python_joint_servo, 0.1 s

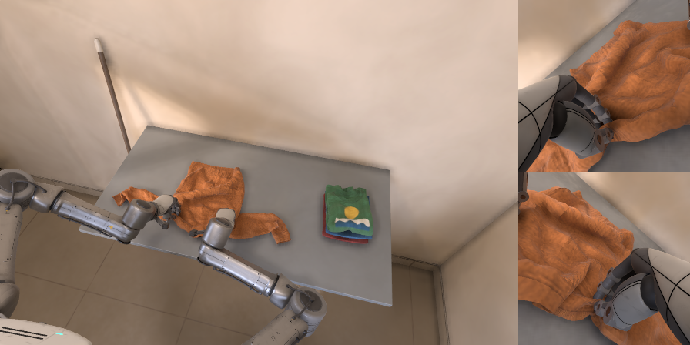R joints 48 43 -59 119 27 -83 71, 632 -111 21, 4 1 -100, 99 11 4, 0, tips 18 48 131, 25 62 135, 7 61 134, -11 58 131. L joints 86 51 -108 118 30 -59 108, 638 96 20, 5 -2 -100, -99 10 -5, 0, tips 19 -49 131, 25 -64 135, 6 -61 134, -11 -58 131. Torso joints 697. Base. Camera 99 -358 1104, 60 13 -79, 23 -97 1
right.servo_j([0.840, 0.751, -1.038, 2.070, 0.463, -1.447, 1.240])
right.gripper.move(0.000)
right.move_thumb(0.018, 0.048, 0.131)
right.move_index(0.025, 0.062, 0.135)
right.move_middle(0.007, 0.061, 0.134)
right.move_ring(-0.011, 0.058, 0.131)
left.servo_j([1.505, 0.884, -1.892, 2.065, 0.531, -1.030, 1.877])
left.gripper.move(0.000)
left.move_thumb(0.019, -0.049, 0.131)
left.move_index(0.025, -0.064, 0.135)
left.move_middle(0.006, -0.061, 0.134)
left.move_ring(-0.011, -0.058, 0.131)
torso.move(0.697)
base.move(0.000, 0.000, 0.000)

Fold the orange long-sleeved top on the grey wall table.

right.servo_j([0.842, 0.764, -1.021, 2.082, 0.467, -1.442, 1.239])
right.move_thumb(0.021, 0.075, 0.117)
right.move_index(0.022, 0.043, 0.127)
right.move_middle(0.006, 0.052, 0.130)
right.move_ring(-0.011, 0.057, 0.131)
left.servo_j([1.511, 0.910, -1.882, 2.090, 0.528, -1.030, 1.876])
left.move_thumb(0.022, -0.074, 0.118)
left.move_index(0.022, -0.044, 0.127)
left.move_middle(0.006, -0.053, 0.131)
left.move_ring(-0.011, -0.059, 0.131)
